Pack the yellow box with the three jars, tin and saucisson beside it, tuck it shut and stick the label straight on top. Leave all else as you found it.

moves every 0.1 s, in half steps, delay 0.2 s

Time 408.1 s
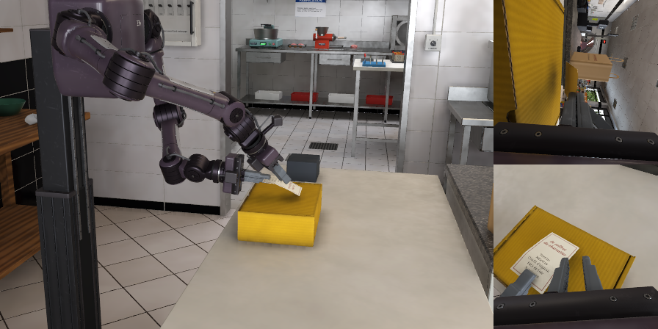C516 R526621632558575531544503410020e435541561 L516625649598508481508400498000e432595730

R499498502500500500500
hold
hold
hold
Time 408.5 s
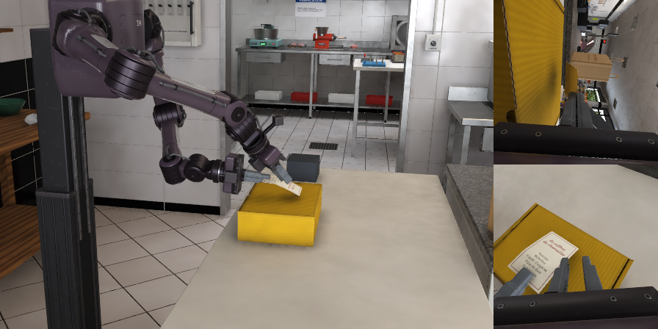C516 R527621632557575532548500413020e435540561 L516625649598508481508400498000e432595730

L500498504
L499500506
L499500506
hold
L498498503
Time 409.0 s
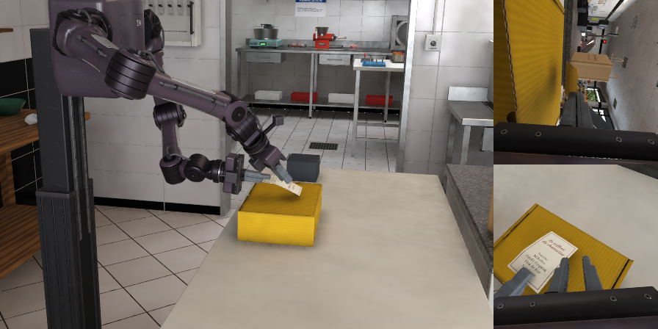C516 R527621632557575532548500412020e435540561 L516625649598508481508400498000e432595730

hold
R500500504
R506510517
R515522534 L499500502
R524532548 L499512502
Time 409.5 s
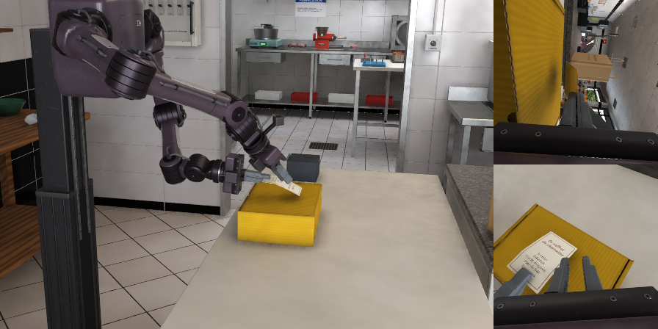C516 R527621632557575532548500412020e435540562 L516625649598508481508400498000e432595730

R528538552 L497526501
R525536549 L496532500
R521530540 L496528500
R511526525 L497516501
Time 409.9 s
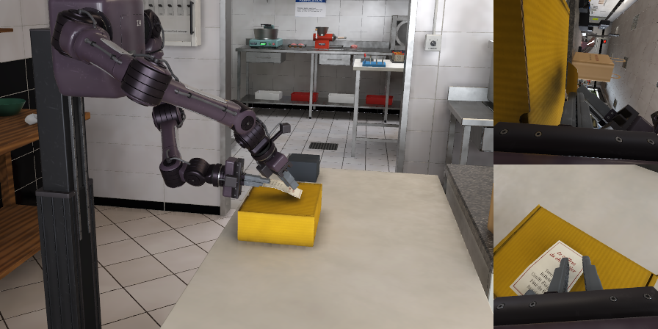C516 R533629642557576532549500413020e442545570 L516629649598508481508400498000e431595729

R505522512
R500522504
R497522501 L497498501500500500513
R497512501
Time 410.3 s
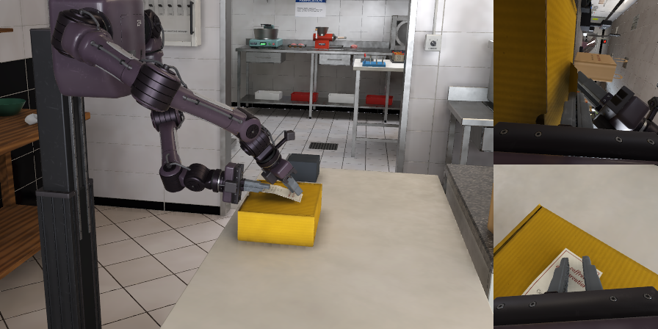C516 R536635647557575532548500412020e446549577 L516632649598508481508400498000e430595727

hold
hold
L496500503
L483500506
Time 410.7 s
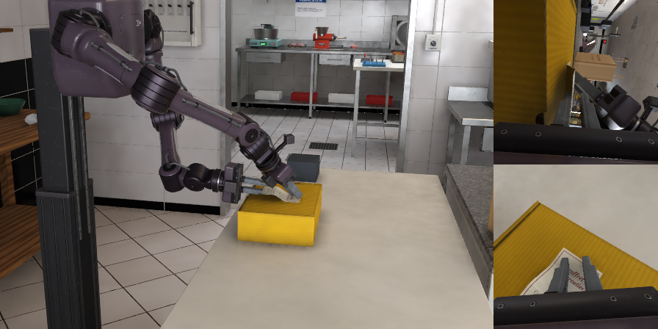C516 R536636647558575532548500412020e446550577 L516632649598508481508400498013e430595727

L465498510
L441496515
L426496518
L427502519500500500500e445508520
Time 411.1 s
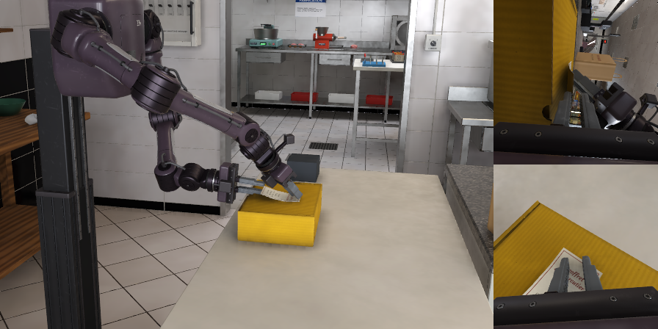C516 R536636647558575532548500412020e446550577 L510632650598508481508400498013e429596728

L441512515e440506510
L471528507e463504493
R495504502 L502538501e489500478
R481504505 L517534498
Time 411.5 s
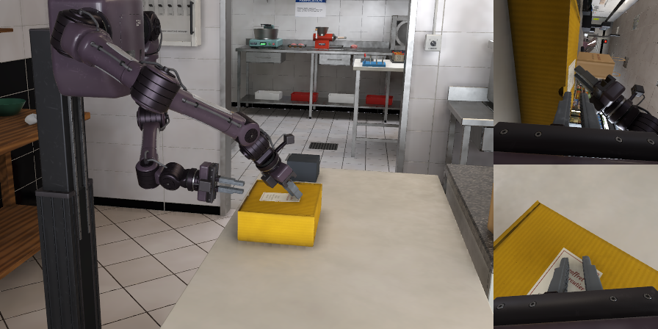C516 R536636647558575532548500412020e446550578 L496634653598509481509400498013e418597732

R461502508 L518524496
R446502511 L507512499
R440504512
R439504514e487498483
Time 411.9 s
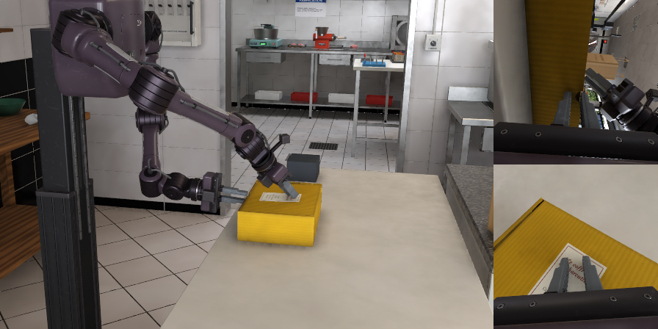C516 R533637647558575532548500412020e445550576 L500641653598508481508400498013e417597728

R442504513 L499498502
R448504510
R457502508
R472502505
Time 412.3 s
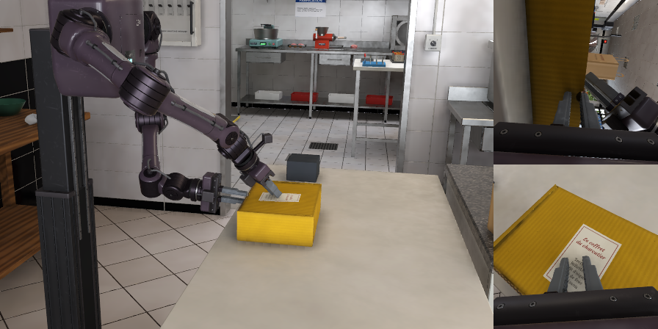C516 R520637650558575532548500412020e441550571 L499641653598509481508400498013e417597727

hold
hold
hold
hold
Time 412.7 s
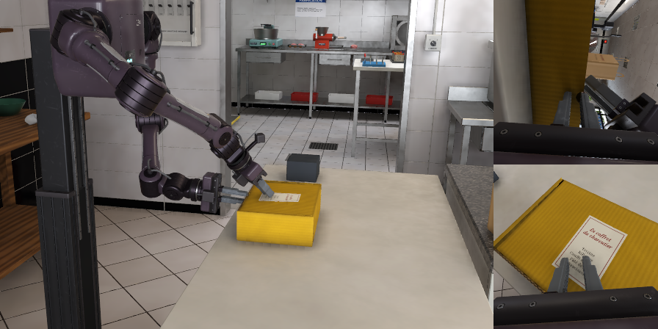C516 R516637651558575532548500412020e439550570 L500641653598509481508400498013e417597727

hold
hold
L500498500
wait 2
R496480500 L494488515
R491460495500500500540 L487474532502502501540
R476442477500500500540 L485462551509504500540
R455440458500500500540 L489452565513506501540
R442440444500500500540 L499450571522508501540
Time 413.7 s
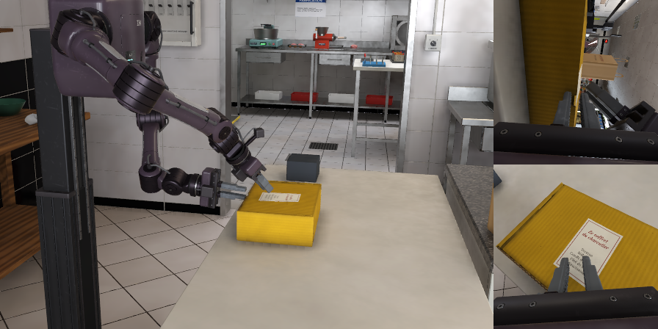C516 R515633650558575532548500412020e438549568 L499638656598509480509400498013e417597733

R437444441500500500540 L506450570529510502540
R441446442500500500540 L511450570530512503540
R445450446500498500529 L511450570530512503500e533450597
R457460458 L512452569529512502500
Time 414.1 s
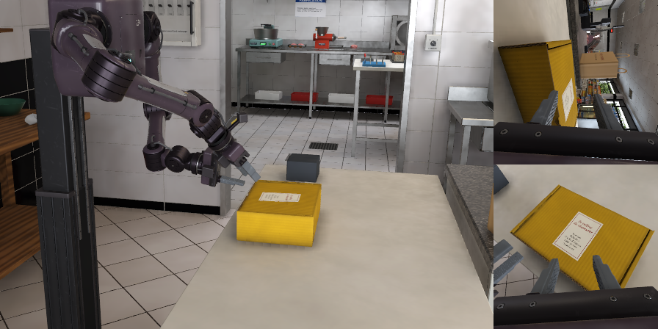C516 R503620639558575532548500412051e426540555 L498628670596514476510402481053e419593754

R468472471 L510456563526510503500
R483486486 L508466551520508502500
L505476535513506501500
R499498502 L503486520509504500500
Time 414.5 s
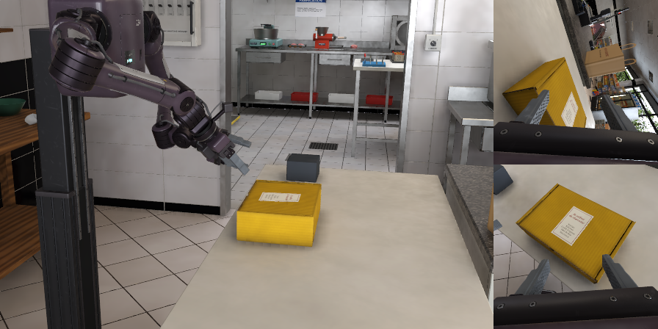C516 R493611628557575532549500413080e411534548 L501617686593524472510410457080e425581774

hold
hold
L497500498
hold
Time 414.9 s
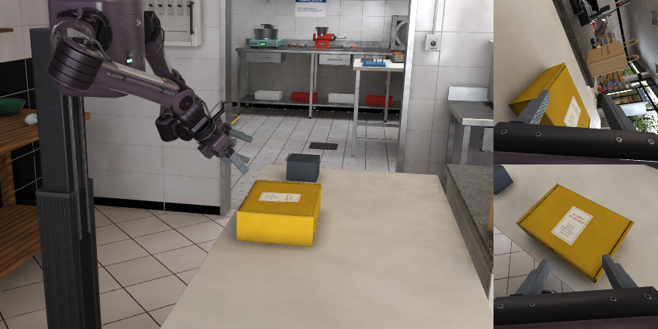C516 R493611628557575532549500413080e410534547 L502614690592526471509413452080e427575780

hold
R497500501
R498500499 L497500501
hold
R497500501
hold
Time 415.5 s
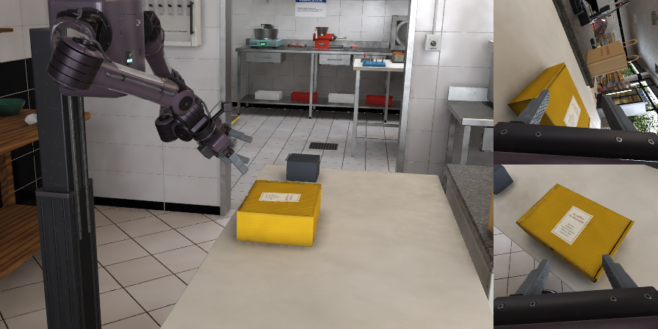C516 R493611628557575532549500413080e410534547 L502615689592526471509413452080e426576780

hold
hold
hold
hold
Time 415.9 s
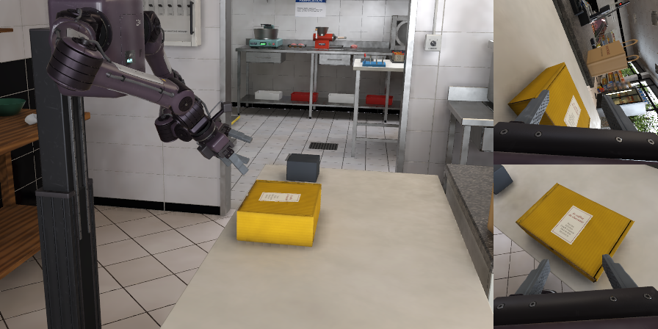C516 R493611628557575532549500413080e410534547 L501615689592526471509413452080e426576780

hold
hold
hold
